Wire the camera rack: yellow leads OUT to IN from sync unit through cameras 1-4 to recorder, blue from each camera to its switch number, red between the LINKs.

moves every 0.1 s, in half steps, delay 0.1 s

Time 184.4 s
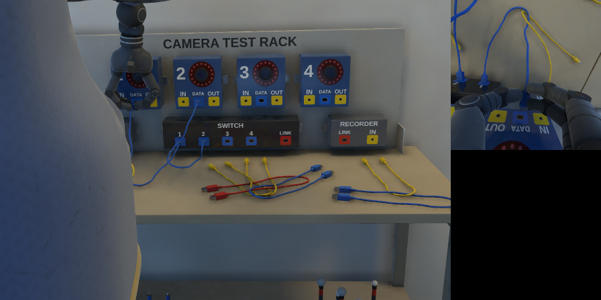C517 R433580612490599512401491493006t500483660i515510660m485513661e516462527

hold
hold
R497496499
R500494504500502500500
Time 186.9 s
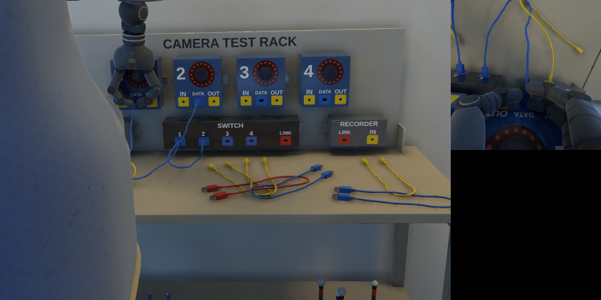C517 R433579620491599512400491496006t500483660i515510659m485513661e510463529

hold
hold
R498498505
R498498494
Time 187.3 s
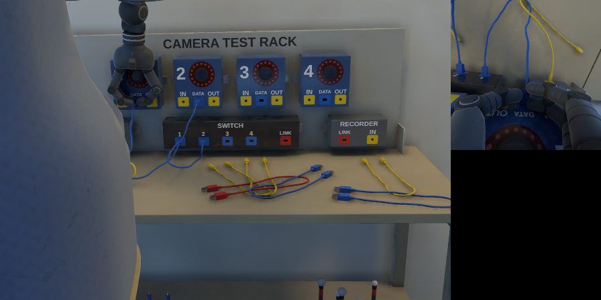C517 R433579620491599512400491496006t500483660i515510659m485513661e509463529

hold
R498496494
R496496495
hold
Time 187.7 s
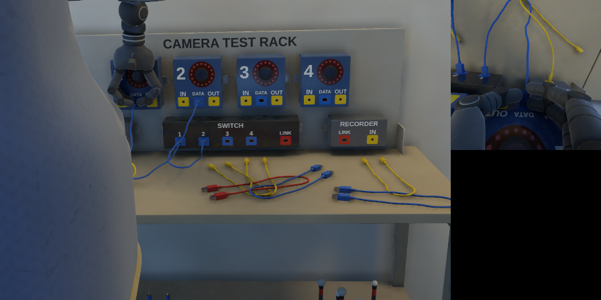C517 R433579620491599513400491496006t500483660i515510660m485513661e511463529

hold
Rt500514490i500492494m500489493
Rt500502496i500504499m500501498
Rt500494499i500513500m500509499
Rt500492500i500514501m500511500
Rt500492501m500510501
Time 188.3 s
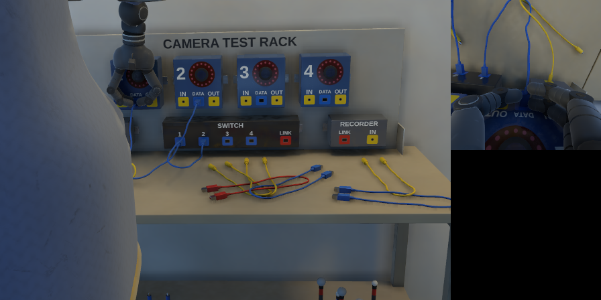C517 R433579620491599513400491496011t500481658i515514659m485516659e511463529

Rt500496500i500504500m500504500
Rt500499500i500501500
Rt500501500m500499500
hold
hold
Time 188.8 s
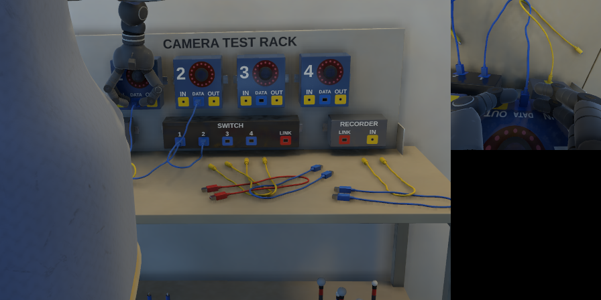C517 R433579619491599512400491496026t500475659i515523660m485524660e511463529

R500474485
R500452468t500502499i500499500m500498499
R496450429t500501500m500499500e541468484
R485470396499498498500t500502499m500498499e547476482
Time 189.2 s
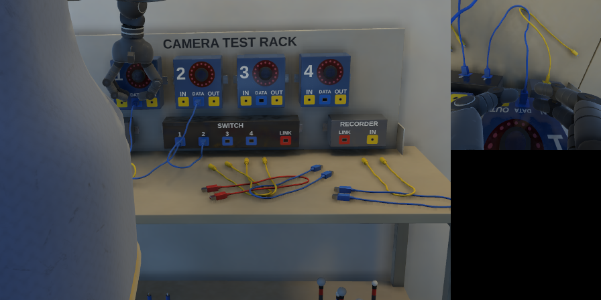C517 R433573615491599513400491496025t500476658i515523660m485523660e514460527

R449480402499488498500t500504498i500497499m500496499e512484493
R410488428499474498500t500500501i500499500m500500501e463494510
R380494463499460496500t500499501m500501501e418494521
R370500486497450497500i500501501e392496525
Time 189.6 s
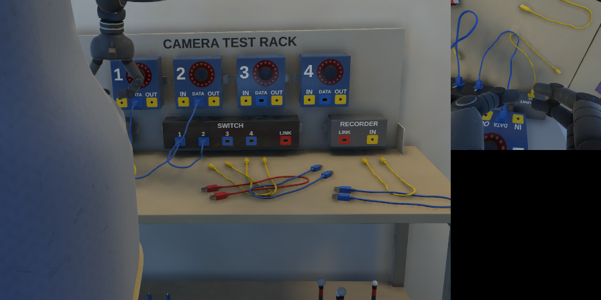C517 R420569597490599512402492483021t500478658i515521659m485521660e517455526

R368502498499444496500e382498522
R376506501501442497500e381504519
R387532501501440497500e384518515
R406564500501438497500e396538513
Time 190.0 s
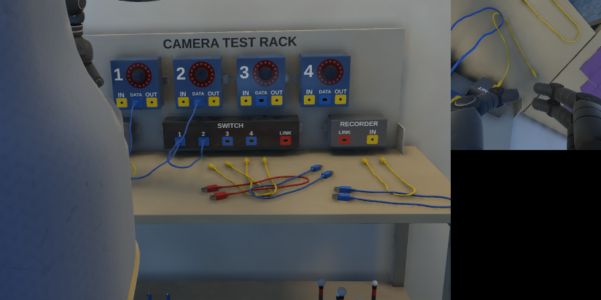C517 R393571597489599507417494445023t500477659i515522660m485522660e493453530

R440598500502440499500e421552512
R474618499502446499500
R496620500504456499500
R501612497504466500500
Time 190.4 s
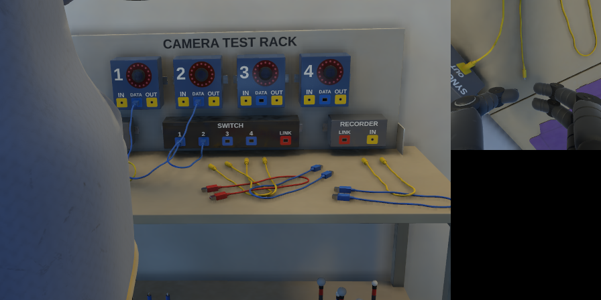C517 R382593597488599502447496415023t500477659i515522660m485522660e475462532

R501586497503482501500
R501558497
R499528498
R499508498
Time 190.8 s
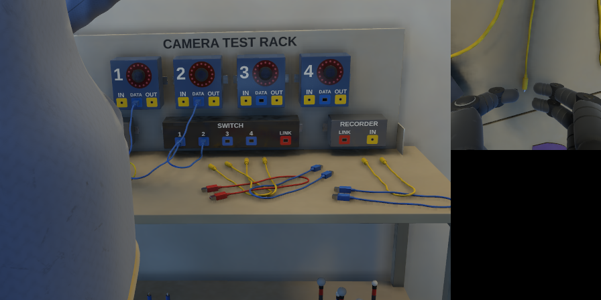C517 R382610597488599502457496410023t500477659i515522660m485522660e471473534

hold
hold
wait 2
R499498496
R500498496
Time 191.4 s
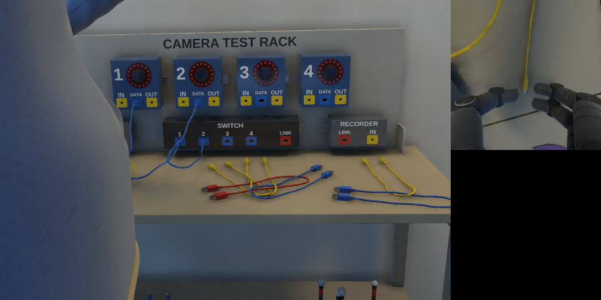C517 R382610597487599502457497410023t500477659i515522660m485522660e471474534

hold
R499498498
hold
hold
R499500498
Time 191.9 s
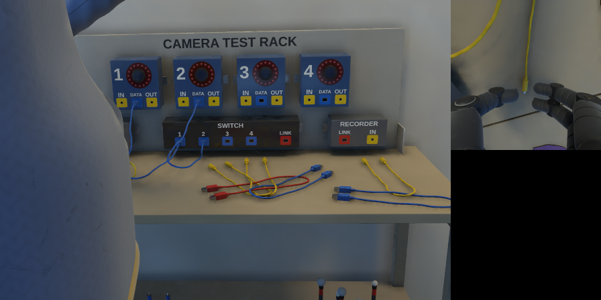C517 R382611597487599502457497410023t500477659i515522660m485522660e471474534

R501504497
R503506497
R503508497
R501508497500502500500
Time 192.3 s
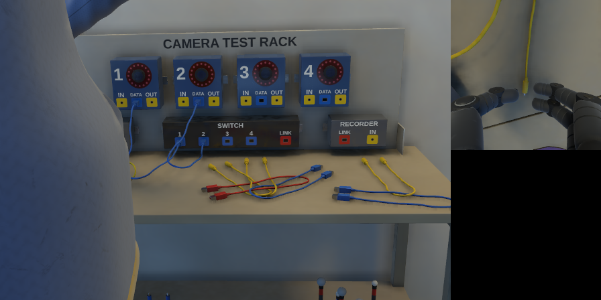C517 R383612597487599502457497410023t500477659i515522660m485522660e472475534

R501508497e489506500
R501506497e494506500
R501506497
R502508495500502500500
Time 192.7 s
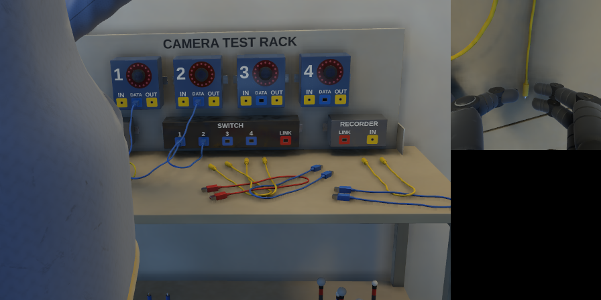C517 R383614597487599502456496410023t500477659i515522660m485522660e471475534

R503504497
R503508497
R501508497502502499500
R501508497
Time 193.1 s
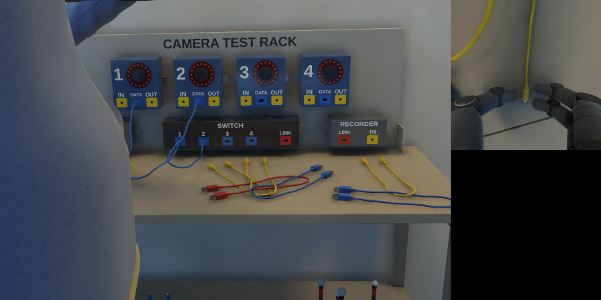C517 R384616596487599502455496411023t500477659i515522660m485522660e472477534

R500508496
R499508498
R499508498
R499508498
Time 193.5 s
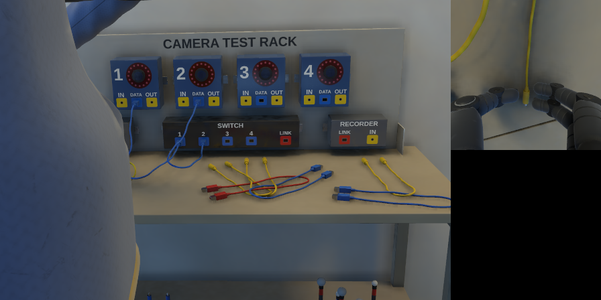C517 R385619596488599503455497411023t500477659i515522660m485522660e472479534

R499506496
R499506496
R499508498
R499508498
